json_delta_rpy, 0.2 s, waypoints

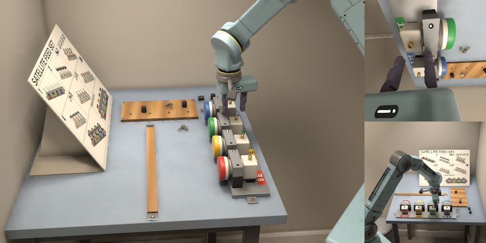R 577 -34 98, 0 0 -100, 64 77 0, 40. Base. Camera -4 929 692, 53 -69 -49, -80 -61 -1

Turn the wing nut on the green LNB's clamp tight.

{"arm": {"position": {"x": 19.4, "y": 10.3, "z": 0.0}, "rotation": {"roll": 0.0, "pitch": 0.0, "yaw": -3.5}}, "base": {"forward": 0.0, "left": 0.1, "turn_left": 0.0}}
